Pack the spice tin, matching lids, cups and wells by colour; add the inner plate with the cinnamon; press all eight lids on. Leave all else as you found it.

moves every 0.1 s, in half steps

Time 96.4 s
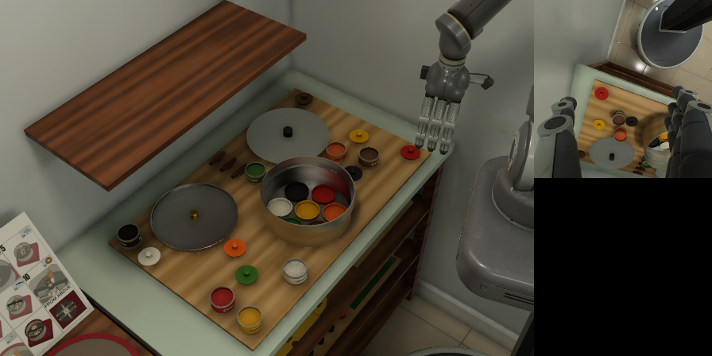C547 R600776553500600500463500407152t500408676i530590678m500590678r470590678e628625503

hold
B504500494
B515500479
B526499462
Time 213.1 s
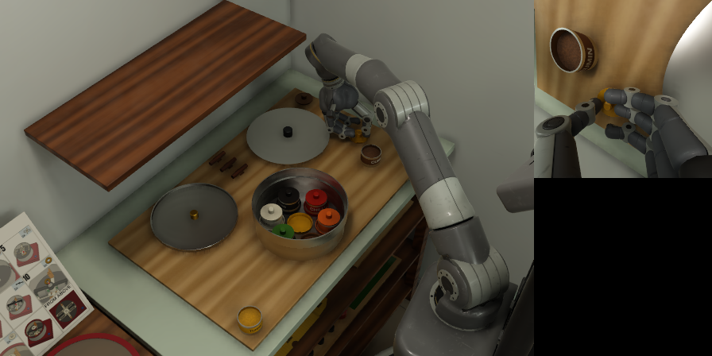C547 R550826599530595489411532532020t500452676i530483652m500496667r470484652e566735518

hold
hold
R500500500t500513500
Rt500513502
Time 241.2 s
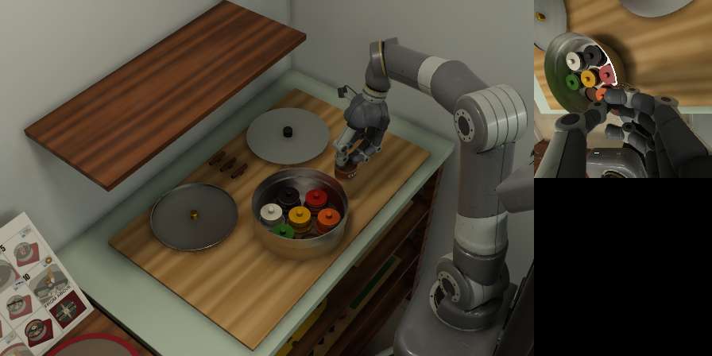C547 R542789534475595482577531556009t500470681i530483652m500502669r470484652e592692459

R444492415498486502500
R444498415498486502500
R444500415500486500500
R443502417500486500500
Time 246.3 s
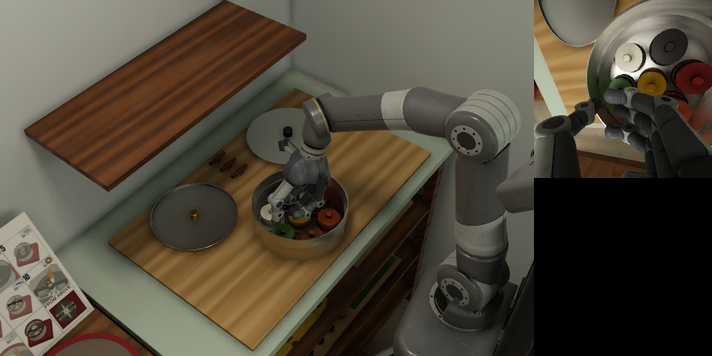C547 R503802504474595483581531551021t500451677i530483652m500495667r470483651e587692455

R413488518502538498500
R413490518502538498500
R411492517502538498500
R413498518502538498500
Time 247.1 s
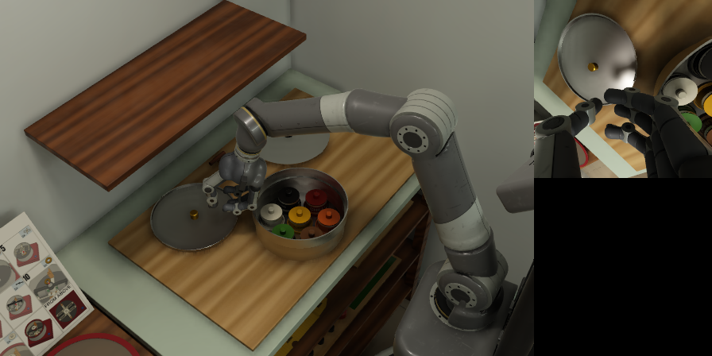C547 R466805513474597500597526497020t500452676i530483652m500496667r470483651e565700466

R434556521502538498500
R438562523500538500500
R439560528500536500500
R443550528502532500500
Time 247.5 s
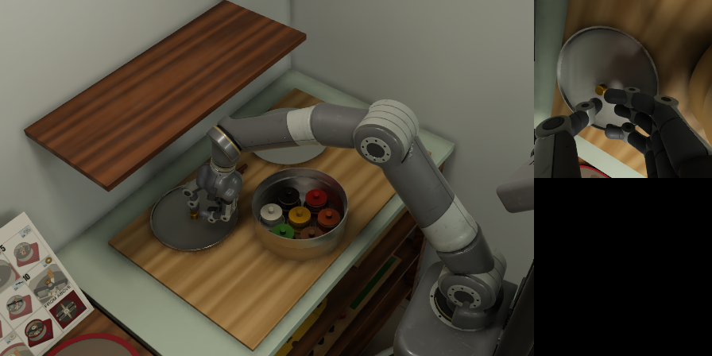C547 R454816518476597506593524473020t500452676i530483652m500496667r470483651e549709470

R450538525502526500500
R471528518502516500500
R491522509
R500512502
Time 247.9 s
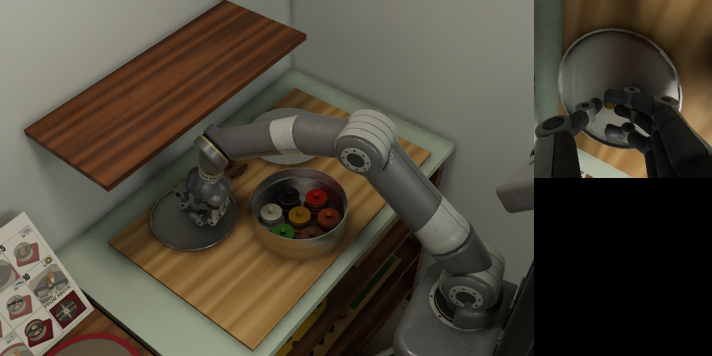C547 R446823521478597510589524462020t500452676i530483652m500496667r470483651e540715471

R502506500
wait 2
Rt500502499
Rt500501499
R500500500t500491500m500502502
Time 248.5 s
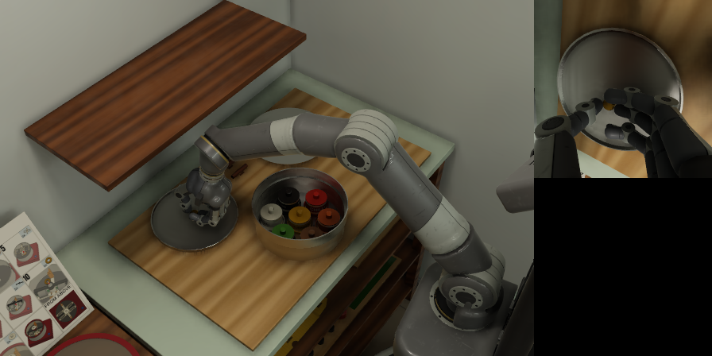C547 R446824521478597510589525462019t500453676i530483652m500496667r470483651e540715471

Rt500483500
Rt500487500
Rt500495500
Rt500501500
hold
Rt500502500
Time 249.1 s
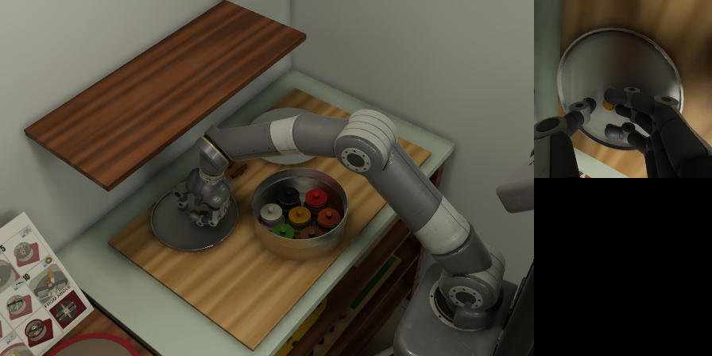C547 R446824521478597510589525462032t500443676i530483652m500498669r470483651e540715471

hold
hold
Rt500501500
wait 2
R500506500
R498512500
R498510500
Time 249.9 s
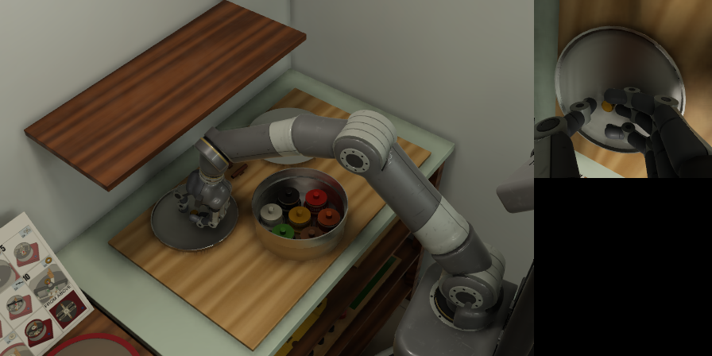C547 R446826521478597510589524462032t500443676i530483652m500498669r470483651e540716471

R500504500
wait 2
R500500500
hold
Rt500513500
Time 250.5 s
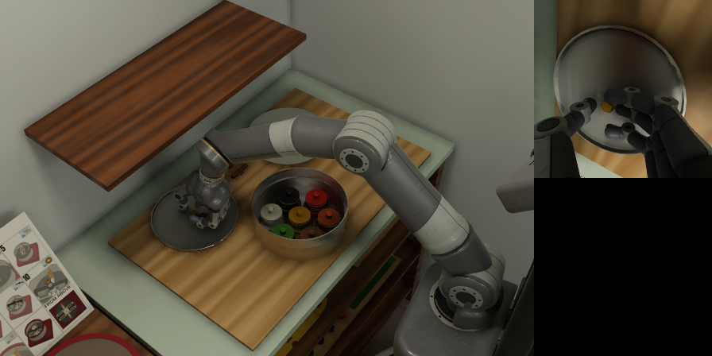C547 R446826521478597510589525462031t500443676i530483652m500498669r470483651e540716471

Rt500517501
Rt500514502
Rt500512502
Rt500510503
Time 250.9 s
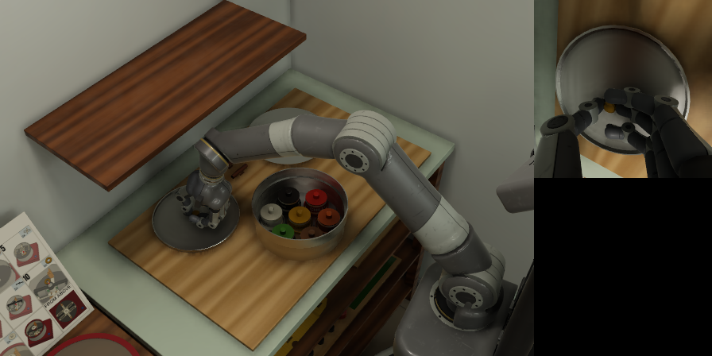C547 R446826521477597510589525462018t500457678i530483652m500498669r470483651e540716471

Rt500510503
Rt500511502
Rt500513500m500497498
Rm500495497
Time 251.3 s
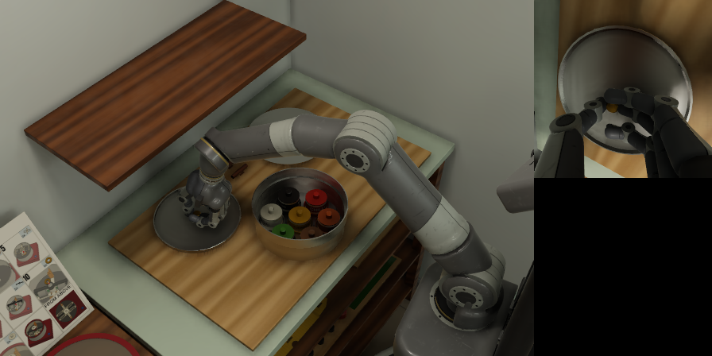C547 R446826521477597510589525462016t500462681i530483652m500501670r470483651e540716471

Rm500491496
Rm500490495
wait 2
R503490496m500493497
R505472491500500500500m500491496
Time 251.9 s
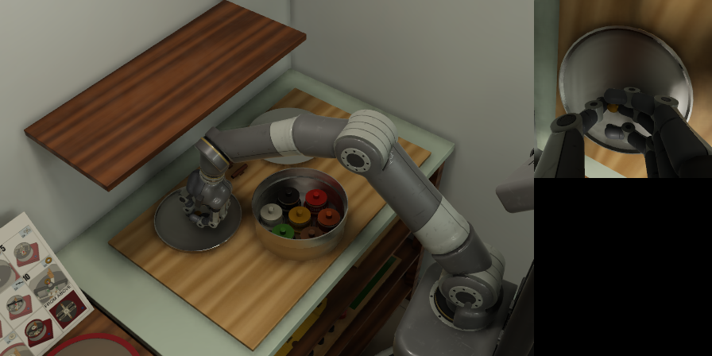C547 R447824521477597510589525462016t500463681i530483652m500502671r470483651e540715471

R512444473503498505500m500488494
R520424458505496507500m500487493
R518408458503496507500m500486492
R515404470502494502500m500486491
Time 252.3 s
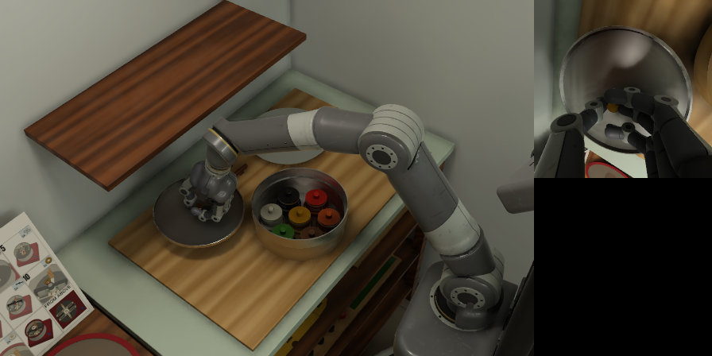C547 R450807513472595512589530465015t500463681i530484652m500501671r470483651e550706464

R529416484498492498500
R551432495499492496500
R580458504498492498500
R600478504496492497500
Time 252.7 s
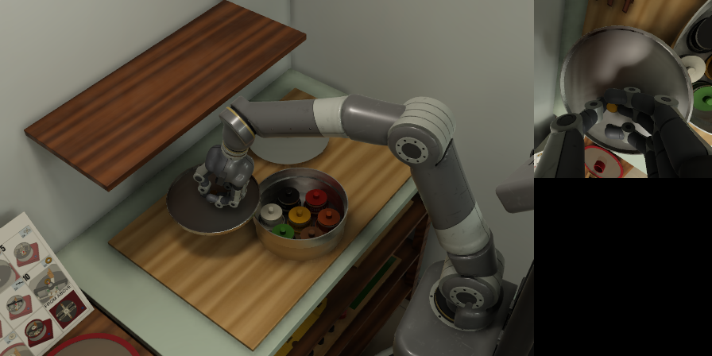C547 R464795512473596509591528471015t500463681i530483652m500501670r470483651e563699460

R608492506497494495500
R608500506499494496500
R608502506498494498500
R608502506498494498500
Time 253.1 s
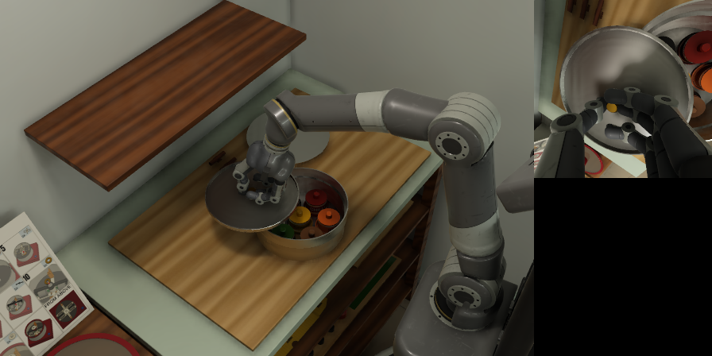C547 R488794513474596507593527475015t500463681i530483652m500501670r470483651e579693455

R608504506499492496500
R606506505499494496500
R594506506499494496500
R578508505
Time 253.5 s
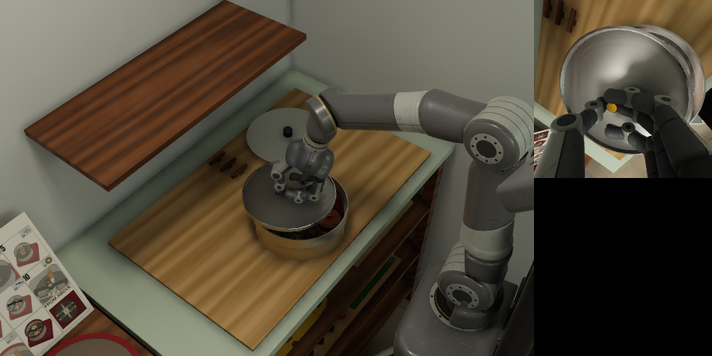C547 R510796514475597505595525479015t500463681i530483652m500501670r470483651e593691449

R548514503500498498500
R518516501
R504512501
hold
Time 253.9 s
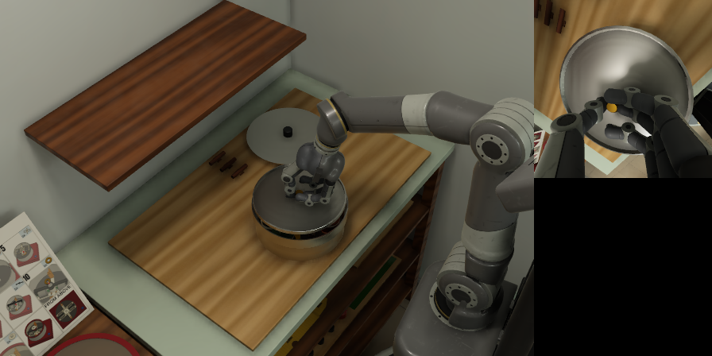C547 R514799514476597505595525480015t500463681i530483652m500501670r470483651e596691448

hold
hold
hold
R500510500500500502500
R502520500
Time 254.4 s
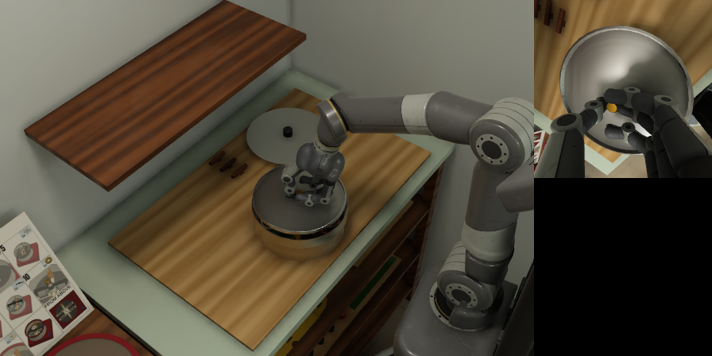C547 R514799514476597505595525480015t500463681i530483652m500501670r470483651e596691448

R502524500500500502500
R500524500
R500526500
R500524500
